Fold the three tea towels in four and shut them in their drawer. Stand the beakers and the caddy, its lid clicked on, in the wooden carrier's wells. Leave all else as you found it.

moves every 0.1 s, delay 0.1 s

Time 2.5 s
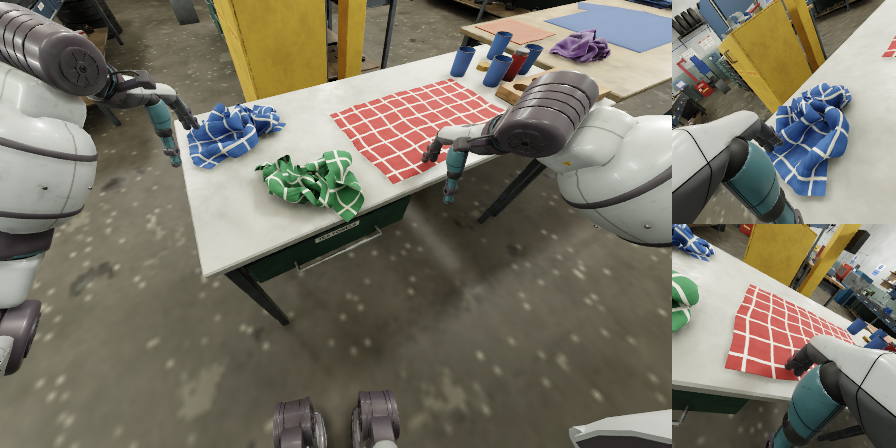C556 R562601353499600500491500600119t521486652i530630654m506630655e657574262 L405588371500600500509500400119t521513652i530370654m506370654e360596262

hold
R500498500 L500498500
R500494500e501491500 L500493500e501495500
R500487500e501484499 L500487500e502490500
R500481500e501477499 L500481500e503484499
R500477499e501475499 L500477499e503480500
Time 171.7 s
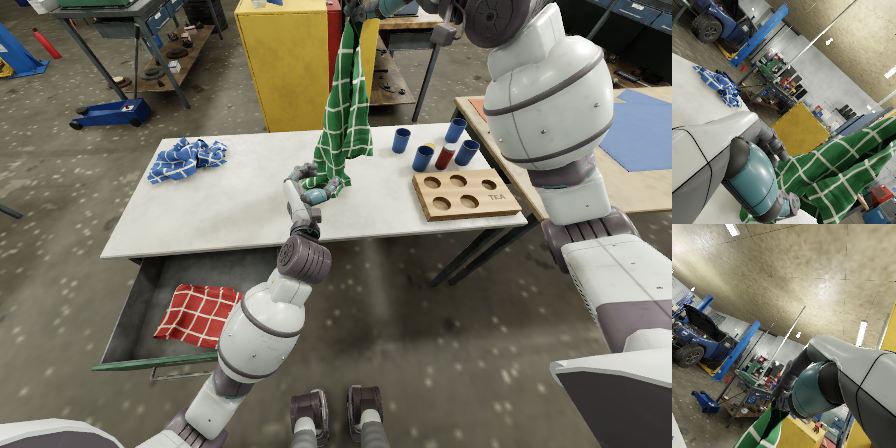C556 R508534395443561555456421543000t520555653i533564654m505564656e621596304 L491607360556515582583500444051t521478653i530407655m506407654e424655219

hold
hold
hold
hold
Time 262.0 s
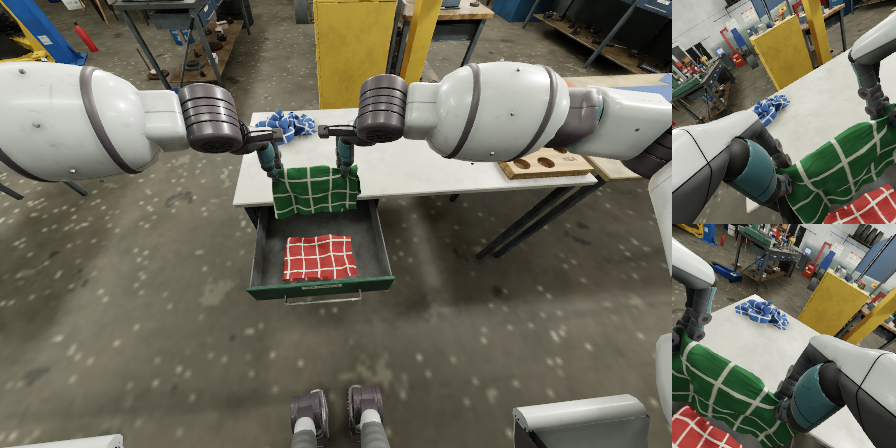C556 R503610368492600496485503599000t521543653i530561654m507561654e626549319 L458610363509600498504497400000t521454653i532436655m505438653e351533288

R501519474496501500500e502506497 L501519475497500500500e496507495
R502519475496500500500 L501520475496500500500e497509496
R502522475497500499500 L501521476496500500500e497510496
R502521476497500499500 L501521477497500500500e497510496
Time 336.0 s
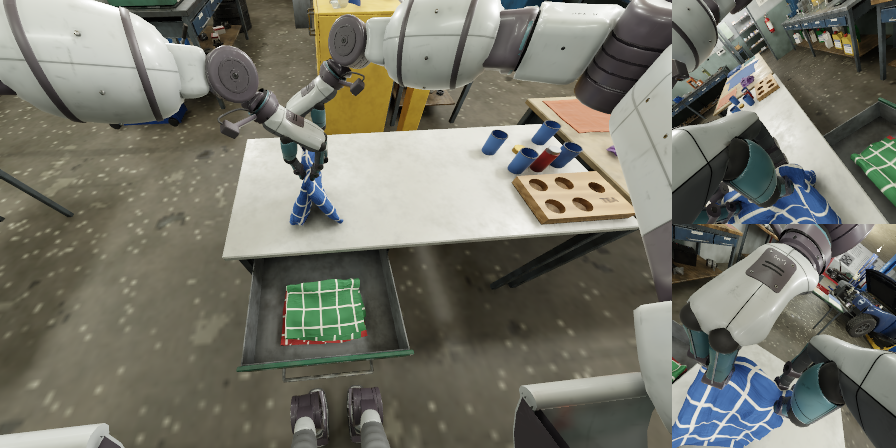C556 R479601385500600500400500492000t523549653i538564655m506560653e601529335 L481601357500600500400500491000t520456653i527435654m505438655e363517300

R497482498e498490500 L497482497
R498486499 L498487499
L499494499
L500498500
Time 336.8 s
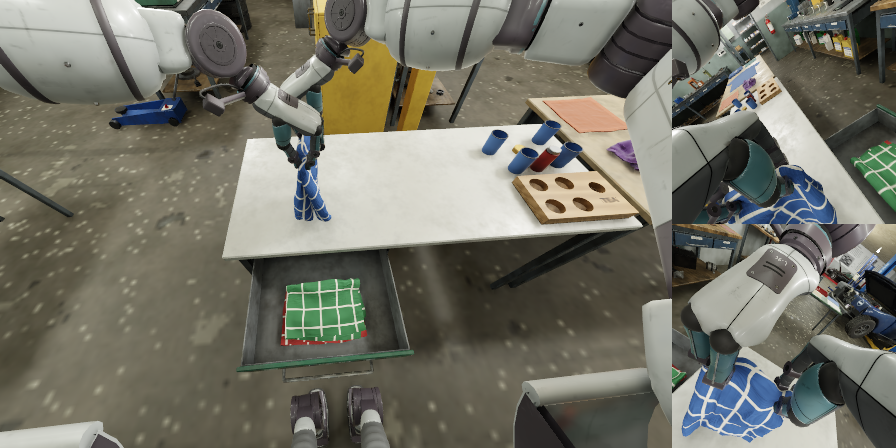C556 R477592384500600500400500492000t523549653i538564655m506560653e600524335 L480592356500600500400500491000t520456653i527435654m505438655e362514297

hold
hold
hold
hold
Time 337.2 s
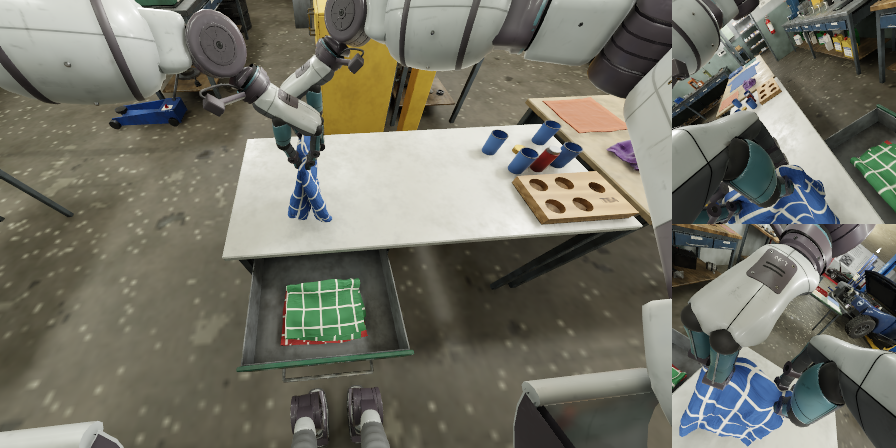C556 R477592384500600500400500492000t523549653i538564655m506560653e600524335 L480592356500600500400500491000t520456653i527435654m505438655e362514297

hold
hold
hold
hold
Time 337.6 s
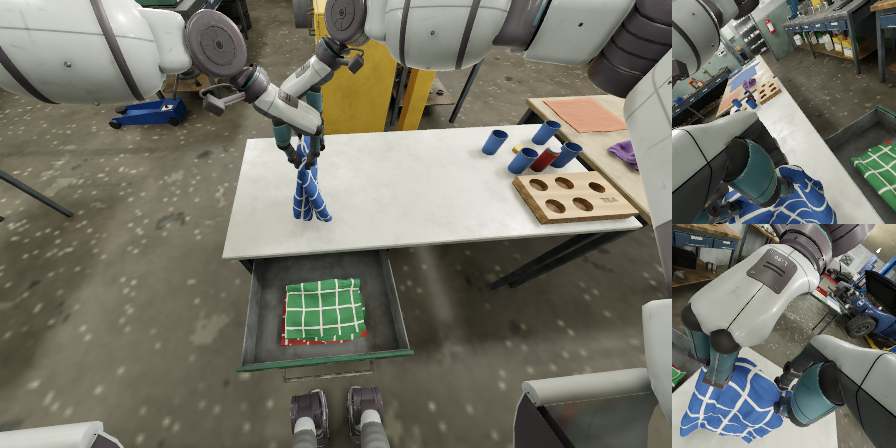C556 R477592384500600500400500492000t523549653i538564655m506560653e600524335 L480592356500600500400500491000t520456653i527435654m505438655e362514297

hold
hold
hold
hold
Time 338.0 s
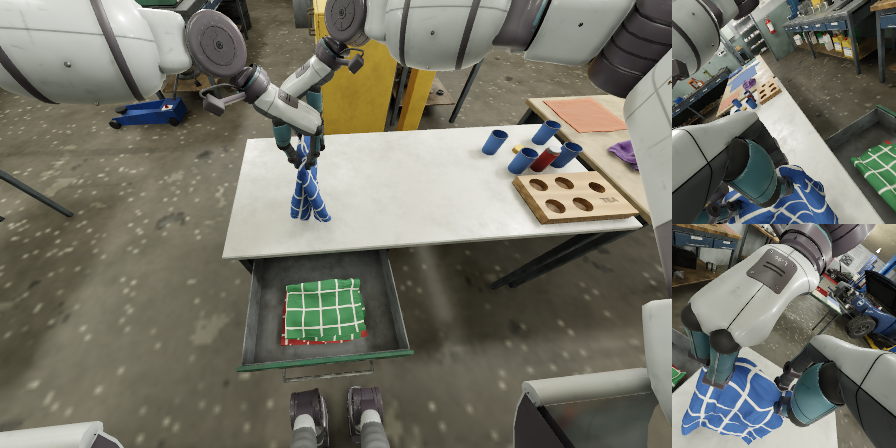C556 R477592384500600500400500492000t523549653i538564655m506560653e600524335 L480592356500600500400500491000t520456653i527435654m505438655e362514297

B496500500
B484500500
R500499499 B467500499
B452500499
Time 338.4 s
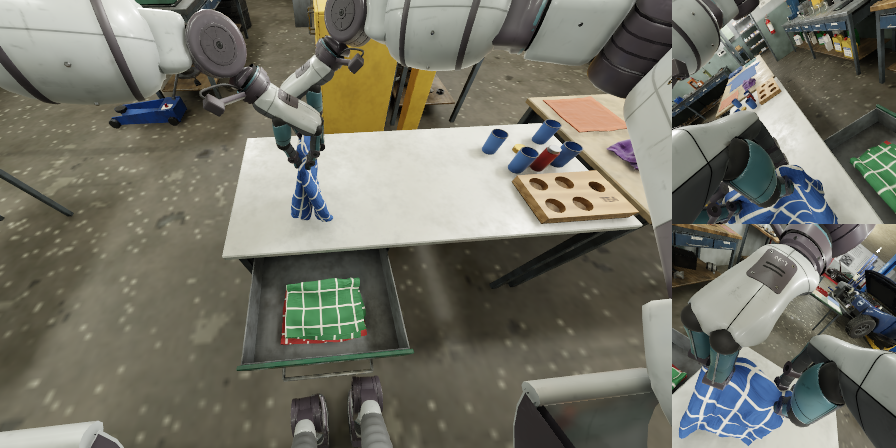C557 R477593384500600499400500492000t523549653i538564655m506560653e600524333 L480592356500600500400500491000t520456653i527435654m505438655e362514295

B445500499
B445499499
B453499499
B468500499
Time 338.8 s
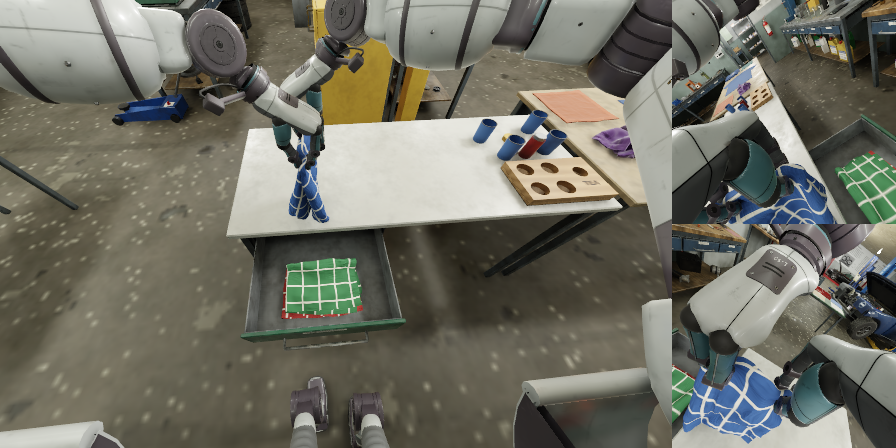C556 R477591385500600500400500492000t523549653i538564655m506560653e600525336 L480591357500600501400500491000t520456653i527435654m505438655e362514299

B487500499
hold
hold
hold
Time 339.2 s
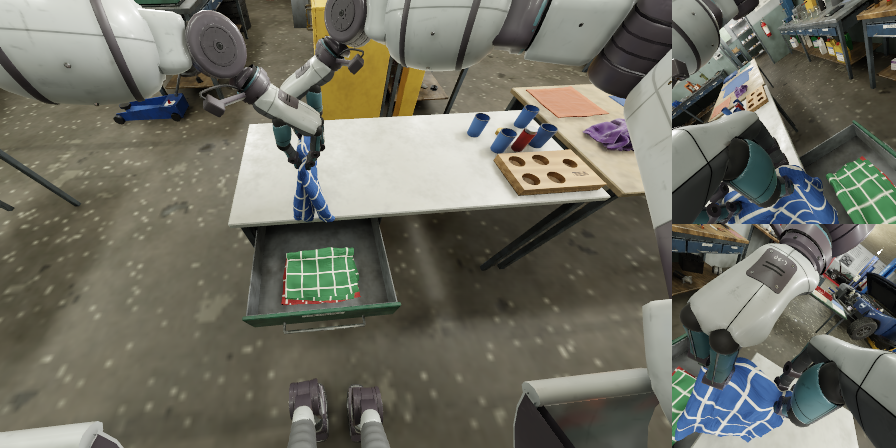C556 R477591384500600500400500492000t523549653i538564655m506560653e600525336 L480592356500600501400500491000t520456653i527435654m505438655e362514298

hold
hold
hold
hold
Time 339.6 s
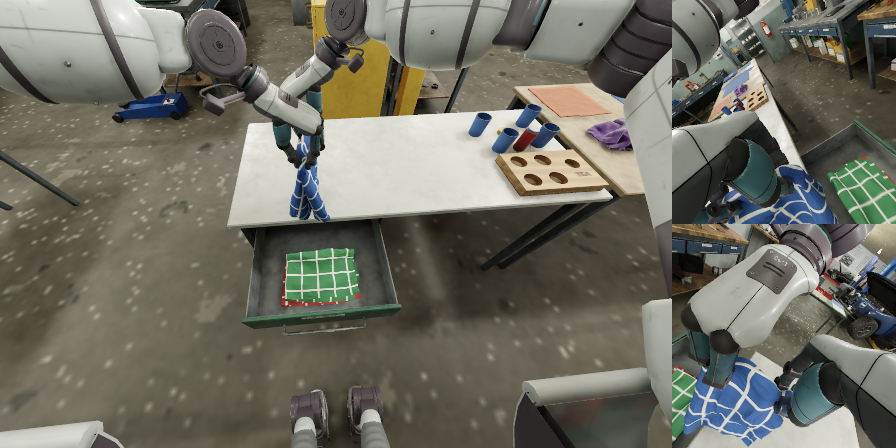C556 R477592384500600500400500492000t523549653i538564655m506560653e600524335 L480592356500600500400500491000t520456653i527435654m505438655e362514297

hold
hold
hold
hold
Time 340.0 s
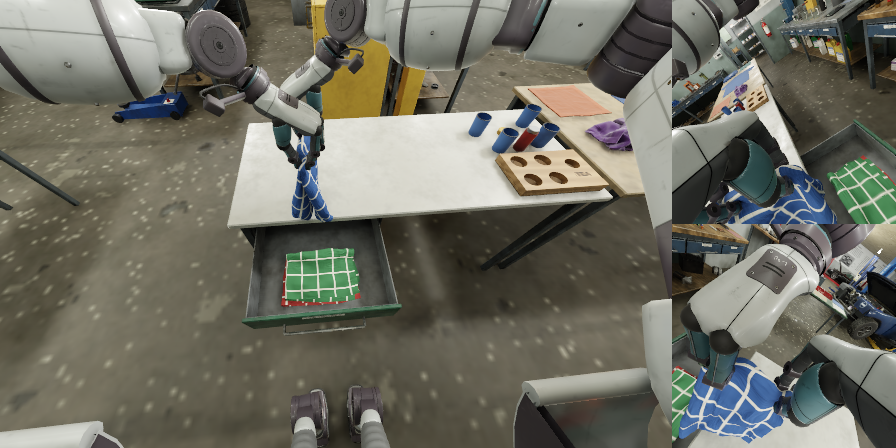C557 R477592384500600500400500492000t523549653i538564655m506560653e600524334 L480592356500600500400500491000t520456653i527435654m505438655e362514297

hold
hold
hold
hold
